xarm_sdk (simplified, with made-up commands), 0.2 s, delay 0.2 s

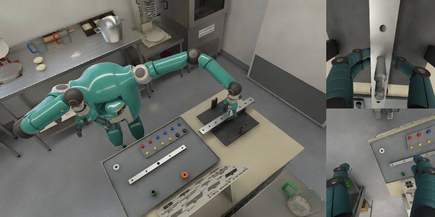R 366 -71 328, 0 0 -100, 0 100 0, 126, tips 0 -75 146, 12 74 147, -12 74 147. L 340 683 63, -3 0 -100, 96 27 -3, 34, tips 0 27 145, 12 -24 146, -12 -24 146. Base. Camera 999 162 1099, -64 11 -76, 29 95 -10
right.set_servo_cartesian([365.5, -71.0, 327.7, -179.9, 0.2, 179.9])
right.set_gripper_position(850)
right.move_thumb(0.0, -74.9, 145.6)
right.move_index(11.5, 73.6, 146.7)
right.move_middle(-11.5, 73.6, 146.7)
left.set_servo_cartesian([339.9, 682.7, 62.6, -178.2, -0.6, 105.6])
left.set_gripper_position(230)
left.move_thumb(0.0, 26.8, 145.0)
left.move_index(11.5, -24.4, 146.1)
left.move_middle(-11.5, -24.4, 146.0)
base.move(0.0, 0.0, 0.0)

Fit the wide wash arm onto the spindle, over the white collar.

right.set_servo_cartesian([365.5, -71.2, 327.7, -179.9, 0.2, 179.9])
left.set_servo_cartesian([340.2, 682.3, 64.9, -178.2, -0.6, 105.6])
left.set_gripper_position(258)
left.move_thumb(0.0, 29.6, 145.4)
left.move_index(11.5, -27.0, 146.5)
left.move_middle(-11.5, -27.0, 146.3)
